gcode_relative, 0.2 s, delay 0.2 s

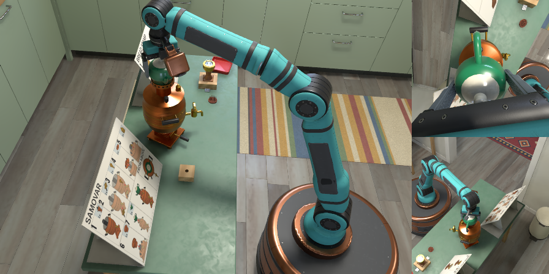R 796 -201 362, 0 1 -100, -84 -54 0, 102. Base. Camera 550 828 1194, 5 -66 -75, -99 -11 4

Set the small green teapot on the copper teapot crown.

G91 G1 X0.1 Y-0.3 Z1.2 A0.0 B0.0 C0.0 S91.7
